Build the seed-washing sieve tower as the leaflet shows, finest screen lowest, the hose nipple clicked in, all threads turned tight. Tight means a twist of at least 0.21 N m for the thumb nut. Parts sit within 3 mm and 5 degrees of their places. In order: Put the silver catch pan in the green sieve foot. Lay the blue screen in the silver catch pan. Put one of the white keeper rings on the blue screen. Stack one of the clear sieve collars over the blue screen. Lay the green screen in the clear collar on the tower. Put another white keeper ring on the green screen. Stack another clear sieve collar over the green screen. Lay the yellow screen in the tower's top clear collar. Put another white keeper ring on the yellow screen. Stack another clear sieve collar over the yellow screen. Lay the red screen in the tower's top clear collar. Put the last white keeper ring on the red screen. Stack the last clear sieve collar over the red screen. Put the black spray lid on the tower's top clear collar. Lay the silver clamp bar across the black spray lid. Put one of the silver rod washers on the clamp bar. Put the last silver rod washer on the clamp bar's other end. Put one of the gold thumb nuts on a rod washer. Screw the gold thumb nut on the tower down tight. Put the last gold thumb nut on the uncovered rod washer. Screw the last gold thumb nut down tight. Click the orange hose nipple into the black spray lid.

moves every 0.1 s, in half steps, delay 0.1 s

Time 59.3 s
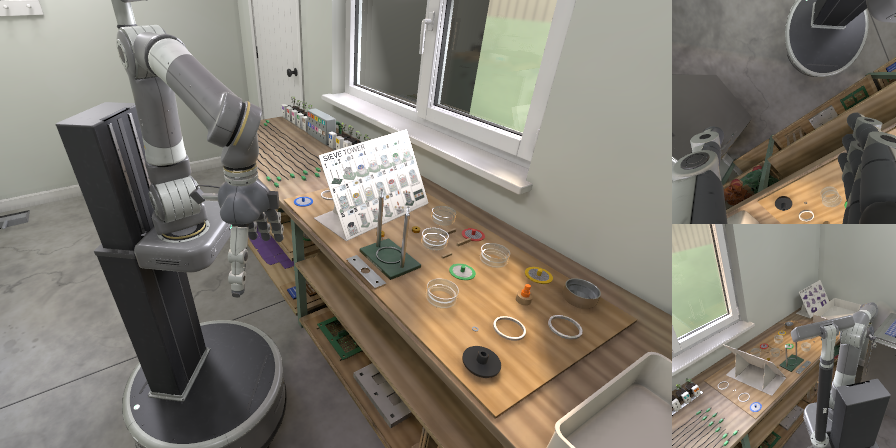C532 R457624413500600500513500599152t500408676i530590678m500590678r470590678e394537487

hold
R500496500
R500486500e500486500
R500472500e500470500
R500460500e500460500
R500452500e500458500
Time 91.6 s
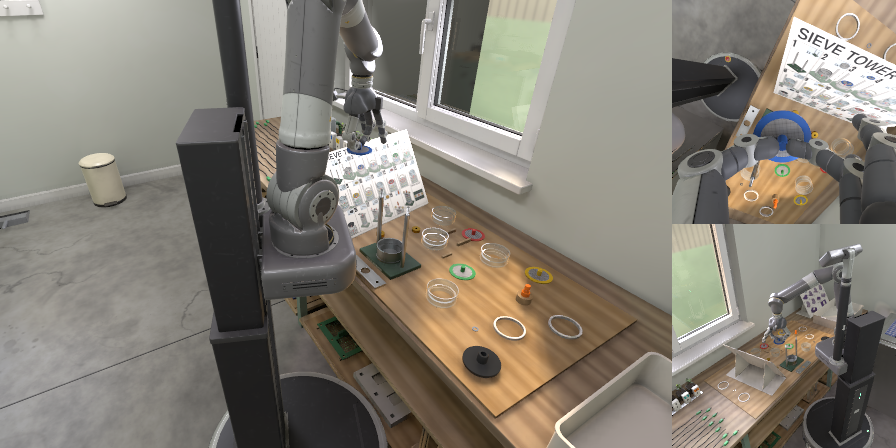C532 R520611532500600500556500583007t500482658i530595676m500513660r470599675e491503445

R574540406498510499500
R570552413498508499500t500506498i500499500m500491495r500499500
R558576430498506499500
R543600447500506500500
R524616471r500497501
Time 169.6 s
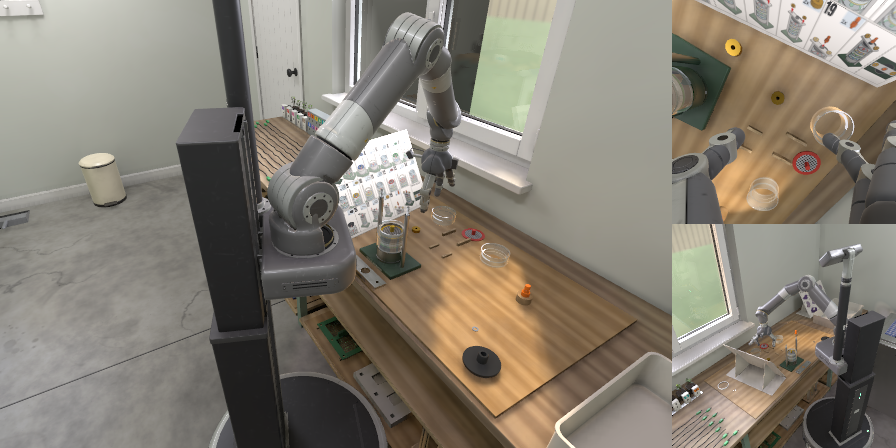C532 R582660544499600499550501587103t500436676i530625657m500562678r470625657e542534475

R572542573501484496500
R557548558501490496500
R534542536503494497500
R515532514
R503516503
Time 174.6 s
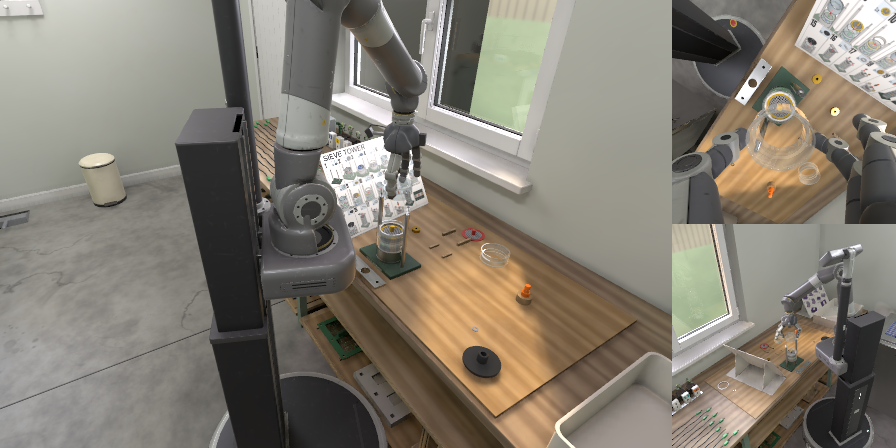C532 R544628504501600500541499591079t500444676i530596676m500546678r470595676e493502440

R497594497
R498592499
R499568502
R500542500
R500518500
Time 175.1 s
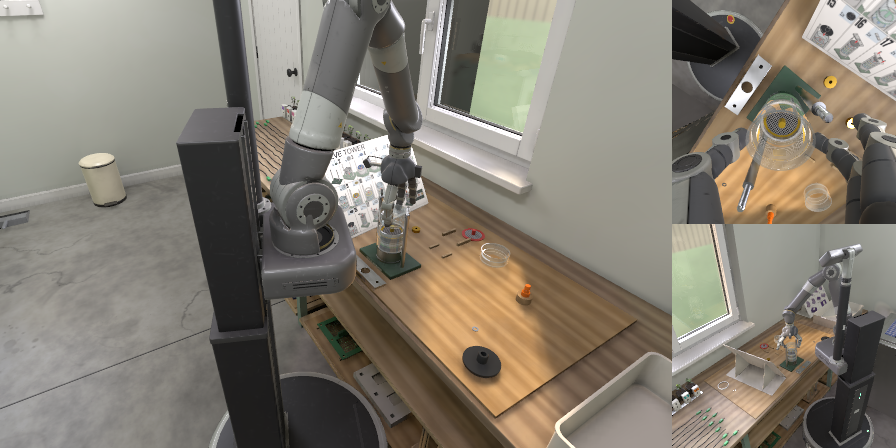C532 R543650504500600499541501591079t500444676i530596676m500546678r470595676e509506448

hold
R500498500
hold
hold
R500504500
R498510499
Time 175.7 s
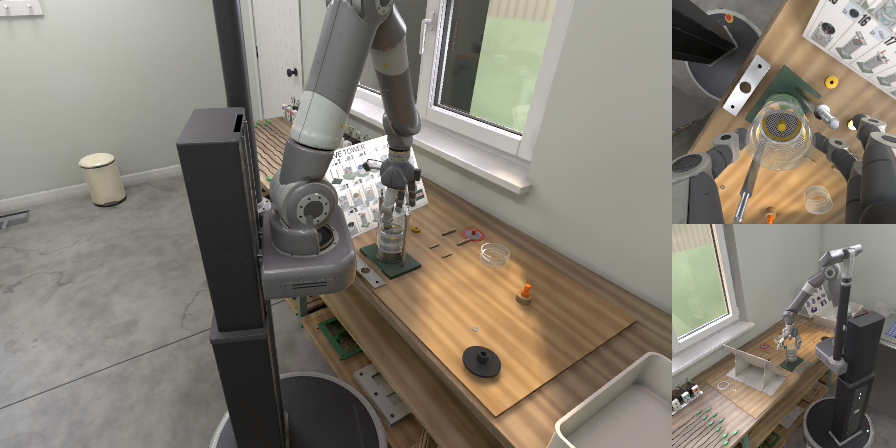C532 R543651504500600500541500591079t500444676i530596676m500546678r470595676e511507449

R498514499
R500514500
R501512498
R501508498
R498504499
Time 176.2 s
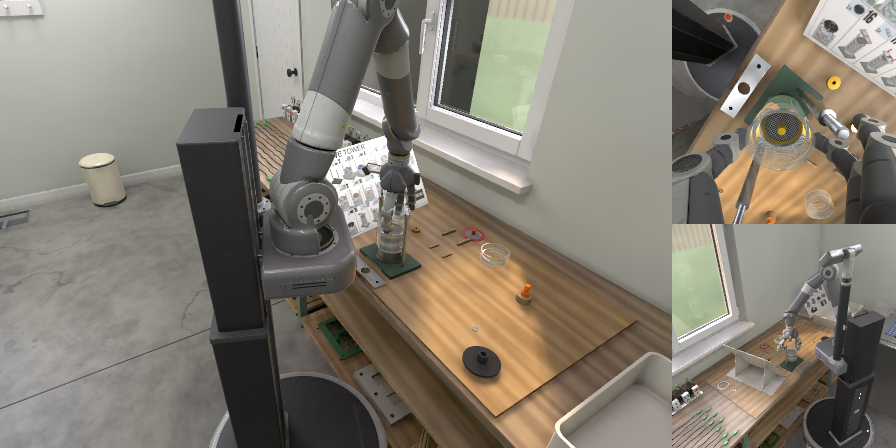C532 R543655504500600500541500591079t500444676i530596676m500546678r470595676e513508450

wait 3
Rt500508500m500489499
Rt500501500m500499500
Rt500499500m500501500
Rt500497500m500503500
Rt500496501m500503501
hold
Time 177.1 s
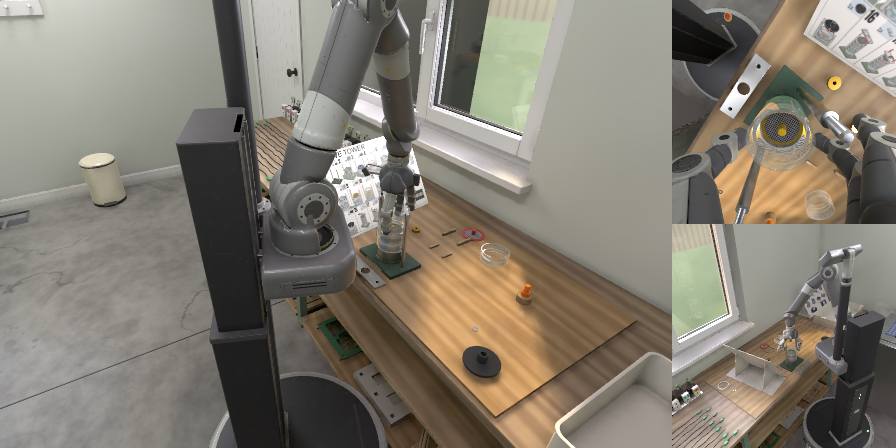C532 R543655504500600500541500591083t500442676i530596676m500548678r470595676e514508450

Rt500496500i500505497m500504500r500505497
Rt500495500i500516491m500511500r500516491
R502492501t500495499i500520487r500520488
R502478501t500497500i500519487r500519488
R502452501t500498499i500516488m500489499r500517488
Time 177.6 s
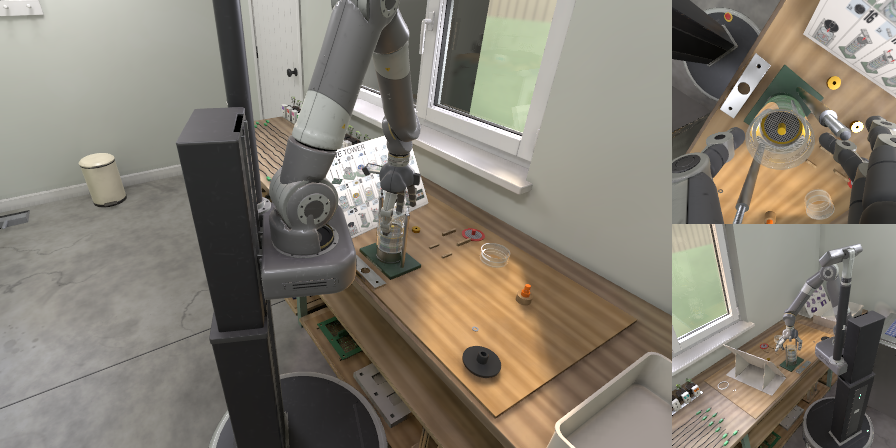C532 R543654504500600500541500591100t500435676i530611667m500559678r470611667e513508450

R506422502t500503500m500489500
R517410507500498500500t500508499i500506495m500489500
R529414514499496502500t500512500m500488490
R548436523499494502500t500512500m500488487
R567462530499490502500t500510500m500487483
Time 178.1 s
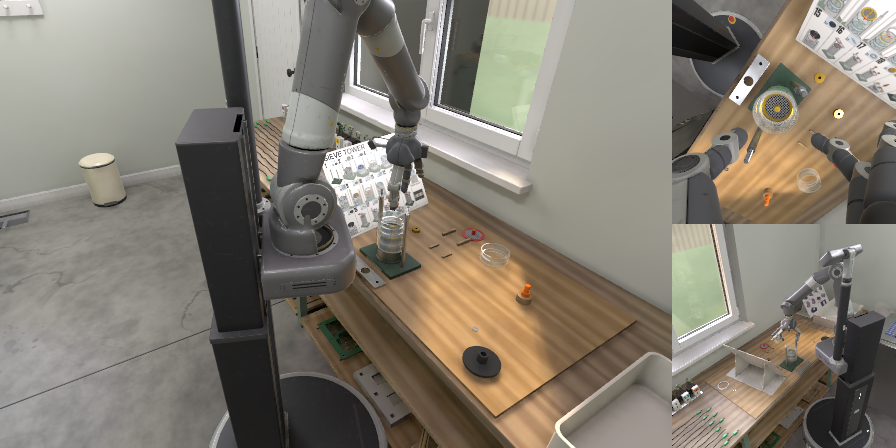C532 R548633506500600500539500592078t500441676i530623659m500543674r470625657e501504443

R582494536499484502500t500508500m500489490
R595524541500480500500t500510492m500490494
R602548545501478498500t500512487m500490498
R603562548501476498500t500512484m500494499
R603570548501474498500t500512487m500495500
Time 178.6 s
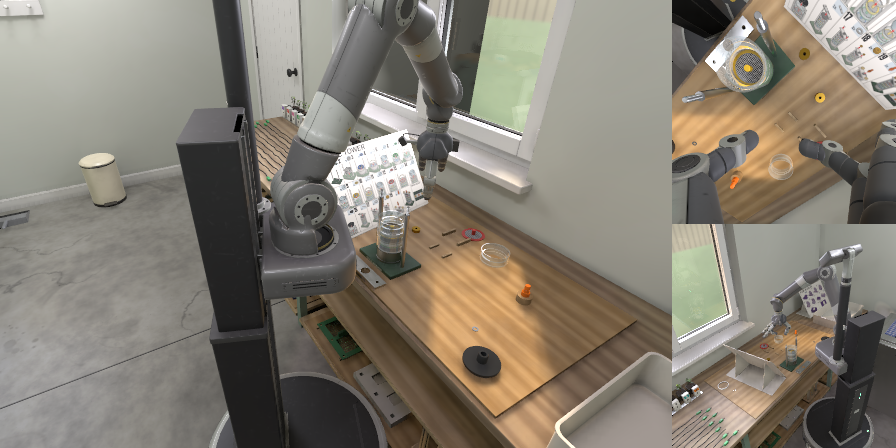C532 R569636515499600500525500597049t500455671i530622660m500528660r470625657e521511450

R606572546501472498500t500509492
R606572546502472499500t500507497
R604574546502474499500t500505500
R600578545501478496500t500505501
R597584546501480496500t500503501
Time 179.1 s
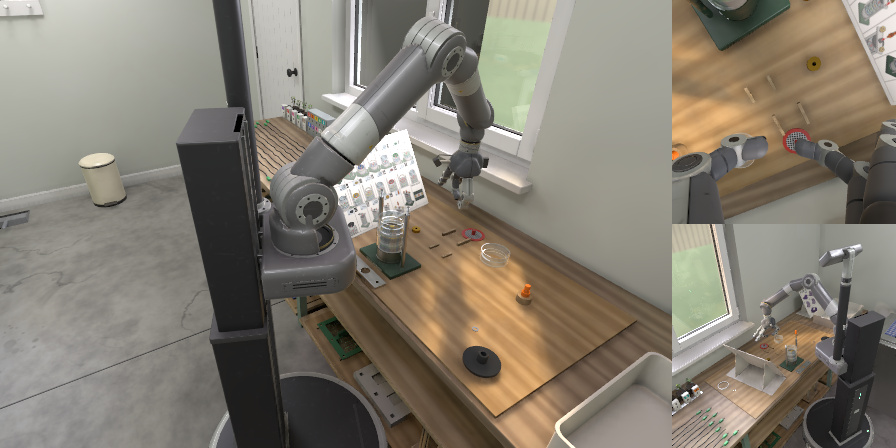C532 R600657529498600499498501600030t500470657i530622660m500523660r470625657e548533462

R586586541503484497500t500504499i500502498m500496498r500499501
R570588531503488497500t500503500i500503497m500499500r500500499
R546574520t500502499i500503498m500496498r500499500
R522554512501496496500t500505498i500499500m500493497r500496503
R507530504t500501501i500504496m500502501r500505496
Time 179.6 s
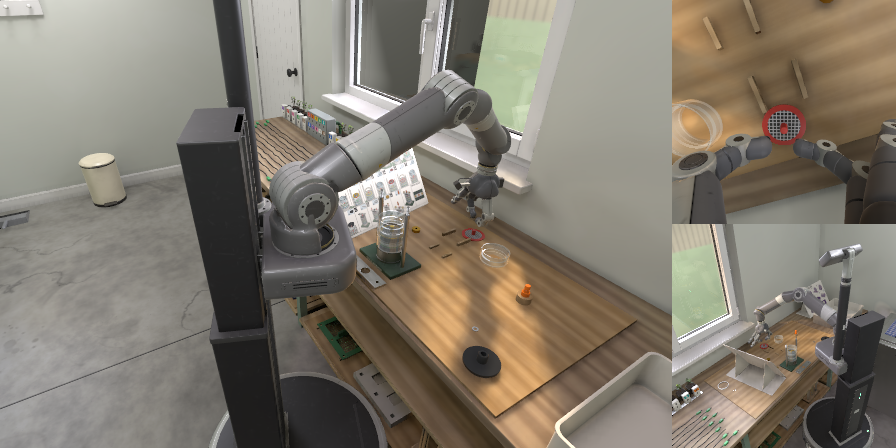C532 R619679538499600499487501599023t500474657i530622659m500520659r470620661e562560473

R502512501502500499500t500501501i500503497r500505496
Rt500499501r500509492
Rr500504496
hold
R498506499
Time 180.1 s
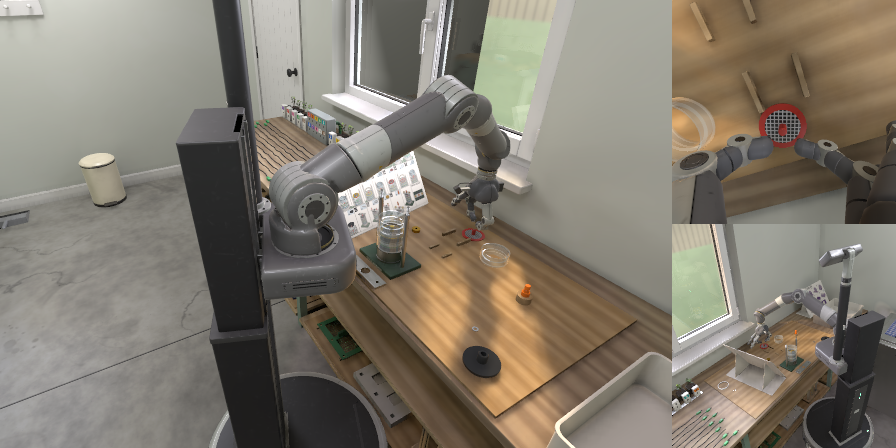C532 R619682538500600500487500599024t500475658i530624657m500523660r470625657e563563474

R498520499
R500532500
R500534500
R500528500
R500520500
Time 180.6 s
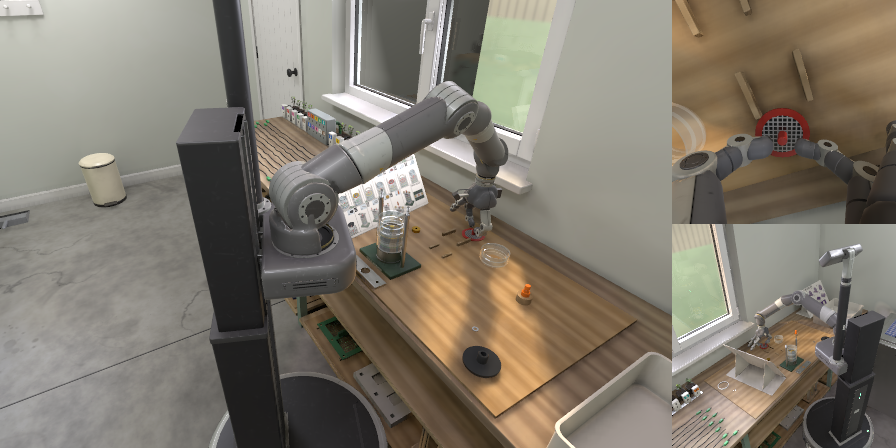C532 R619688538500600500487500599024t500475658i530624657m500523660r470625657e564566475

R500512500
R500504500
hold
hold
Rt500506500m500495500
hold
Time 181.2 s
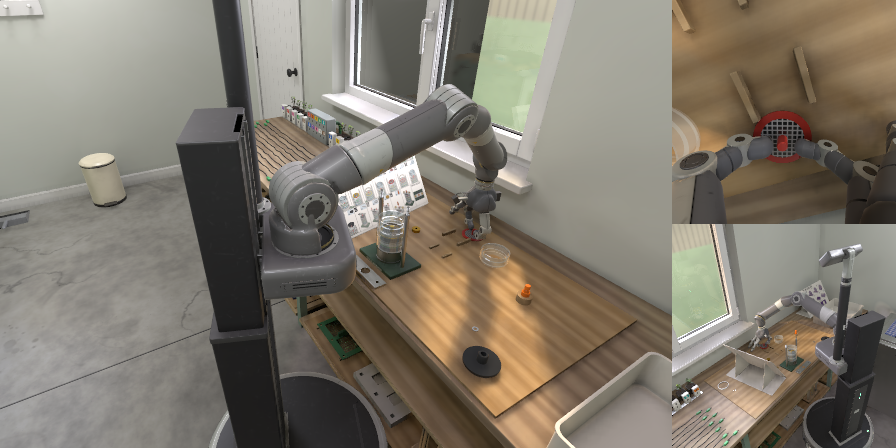C532 R619690538500600500487500599024t500475658i530624657m500523660r470625657e564568475

Rm500495500
Rt500504500m500495500
Rm500495500
Rt500503500m500495500
Rt500500499m500499500
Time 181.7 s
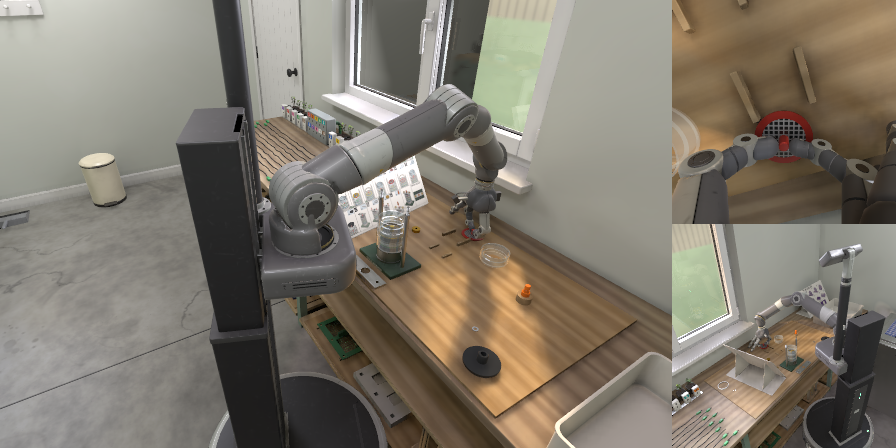C532 R619690538500600500487500599010t500481658i530624657m500515661r470625657e564568475

Rt500501499i500499501m500497498r500498502
Rt500503498i500494505m500493496r500494505
Rt500505497i500493506m500491494r500493506
Ri500492506m500492495r500492506
Rt500506497i500492506m500491496r500492506
Ri500492506r500492506
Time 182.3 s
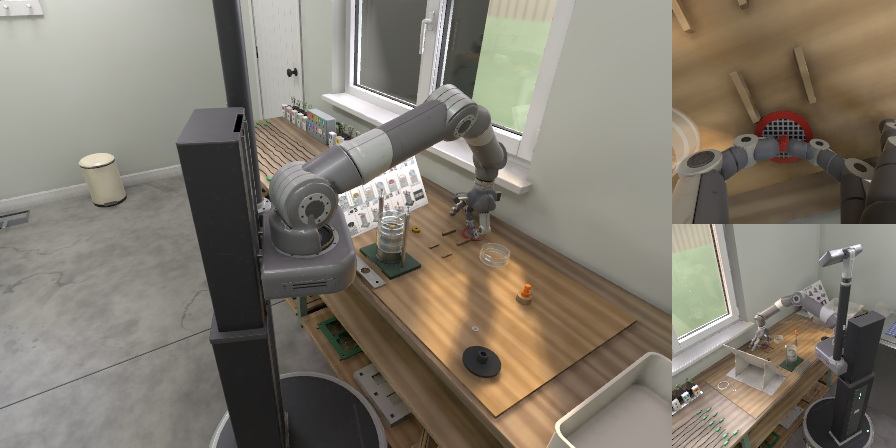C532 R619690538500600500487500599008t500482657i530618662m500513659r470618662e564568475

Ri500492505r500492505
Rt500505498i500492505r500492505
R500492500i500492505r500492505
R498478499i500492505r500492505
R486456492500502500500i500492505r500492505
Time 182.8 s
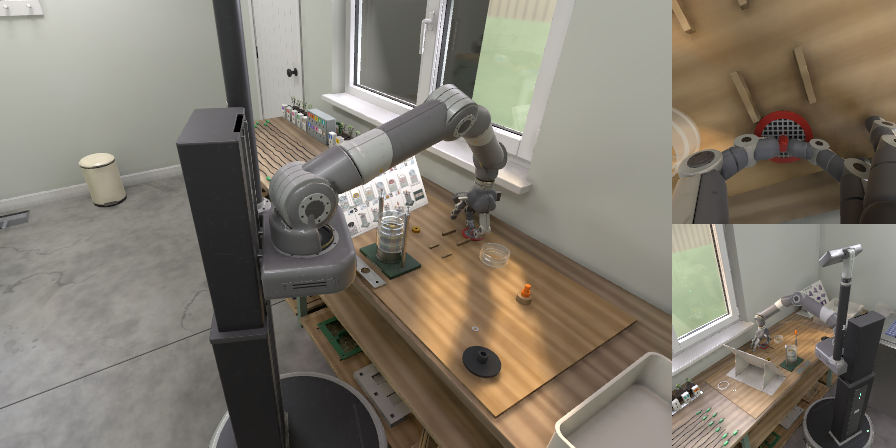C532 R619690538500600500487500599008t500482657i530607670m500513660r470607670e564568475

R465434483500504500500i500491504r500491504
R443420473500510500500e470408465
R419418462499516502500e457396458
R406422457499522502500e445394459
R399426453498526501500e434398462
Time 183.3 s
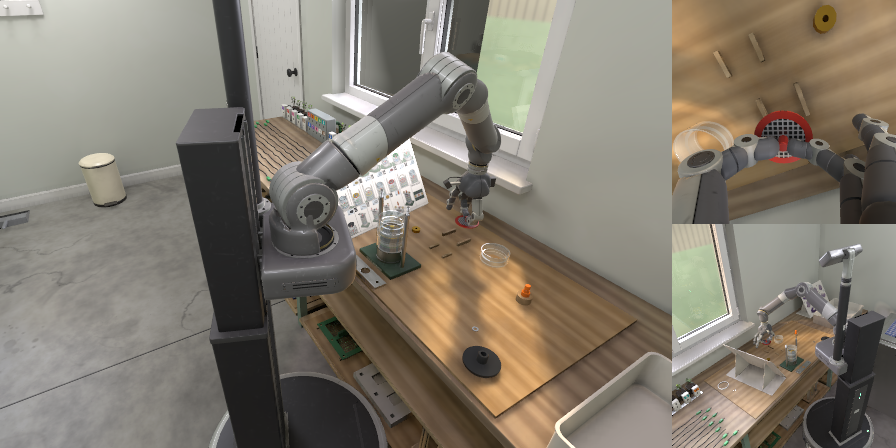C532 R607672533500600501494499600007t500482657i530595676m500513660r470595676e557547468

R395432452498528501500e427404462
R395434452499530502500
R395434452499532504500
R395434452497532503500
R393438451498530501500
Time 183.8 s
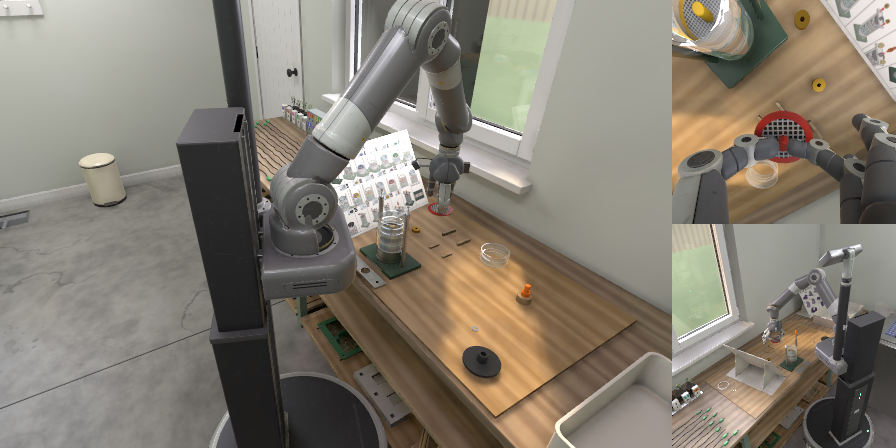C532 R579653520501600501521499598007t500482657i530595676m500513660r470595676e536521456

R390442453499530502500
R394454454499528504500
R404472456499522504500
R422500465499516504500
R445530475497510503500
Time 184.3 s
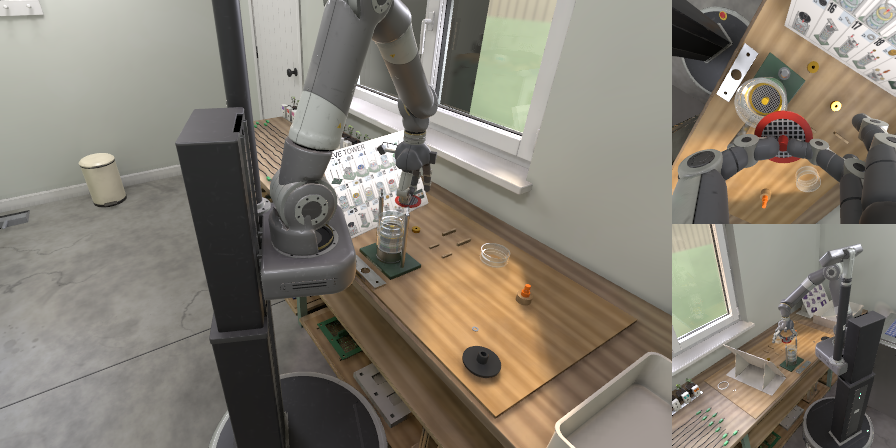C532 R551640507501600501545499589007t500482657i530595676m500513660r470595676e508505446

R467544485
R487542494499502502500
R496528499
hold
hold
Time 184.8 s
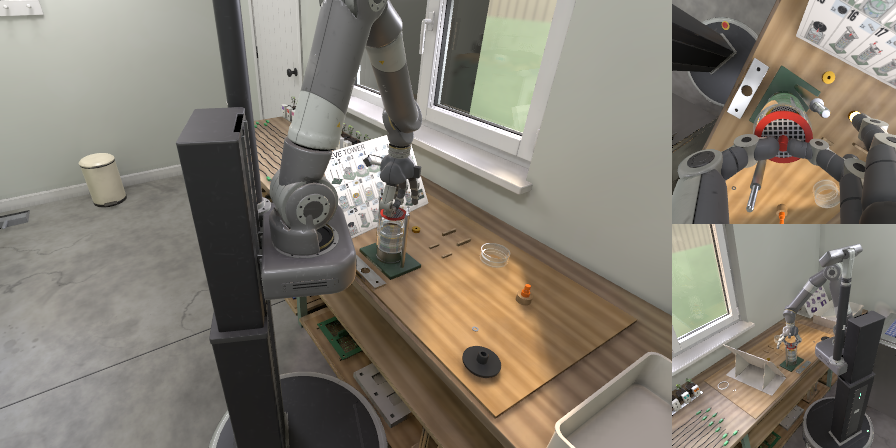C532 R543649503500600500550500587007t500482657i530595676m500513660r470595676e508506447

hold
hold
R500506500
R500512500
R500514500
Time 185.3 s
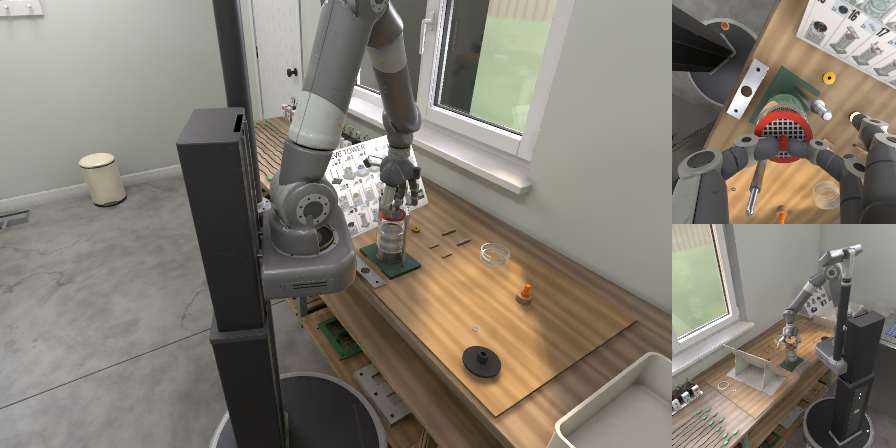C532 R542650503500600500550500587007t500482657i530595676m500513660r470595676e509506447

R499516498
R499518498
R500516500
R502514501
R500510500
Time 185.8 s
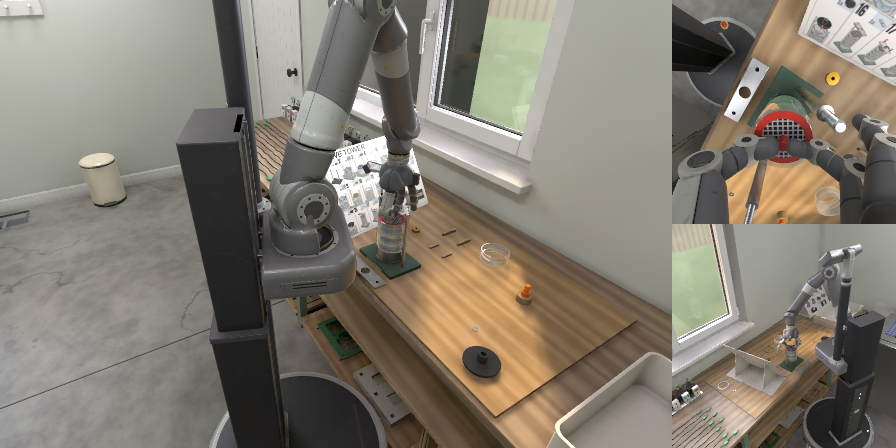C532 R542654503500600500550500587007t500482657i530595676m500513660r470595676e512508449

R500506500
hold
hold
Rt500503499m500496498
Rt500501500m500499500
Rt500498500m500501500
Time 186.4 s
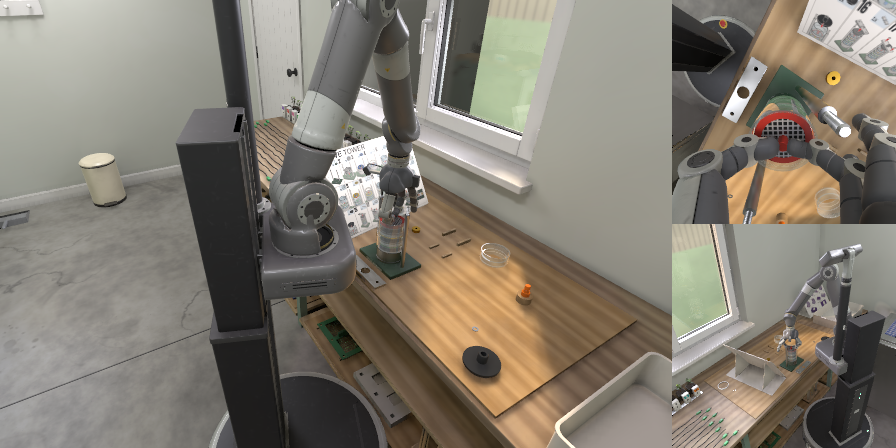C532 R542655503500600500550500587008t500482657i530595676m500513660r470595676e513508450

Rt500497500m500503500
Rt500495500m500504500
Ri500502499m500504500r500502499
Rm500504500
Rt500497500m500504500
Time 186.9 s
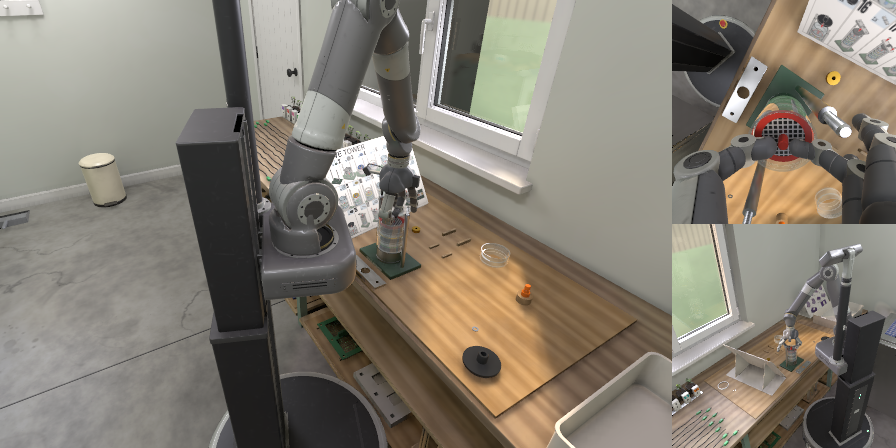C532 R542655503500600500550500587014t500479657i530595675m500517660r470595675e513508450

hold
hold
R500490500
R500474500m500502501
R500448500t500501501i500511495r500511495
R499420498t500502501i500519490m500500501r500519490
